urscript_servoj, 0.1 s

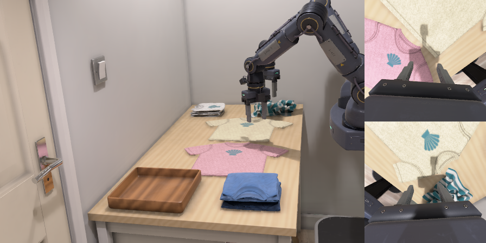R joints 1 29 11 102 -30 57 -24, 456 -183 138, -1 0 -100, 78 -63 -1, 62. L joints -4 35 10 98 -31 55 -20, 477 150 116, 0 0 -100, -78 -62 0, 62. Torso joints 482. Base. Camera 265 1873 634, 29 -92 -28, -96 -27 -8
servoj([0.0107, 0.5015, 0.1931, 1.7779, -0.5235, 1.0024, -0.4121]) # right
rq_move(111) # right
servoj([-0.0641, 0.6174, 0.1658, 1.7114, -0.5440, 0.9663, -0.3512]) # left
rq_move(111) # left
set_torso([0.482])
set_base([0.000, 0.000, 0.0000])

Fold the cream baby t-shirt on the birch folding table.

servoj([0.0321, 0.5372, 0.2084, 1.7754, -0.5536, 0.9693, -0.5143]) # right
rq_move(118) # right
servoj([-0.0579, 0.6541, 0.1895, 1.6998, -0.5715, 0.9573, -0.4464]) # left
rq_move(118) # left
set_base([0.000, 0.000, 0.0001])
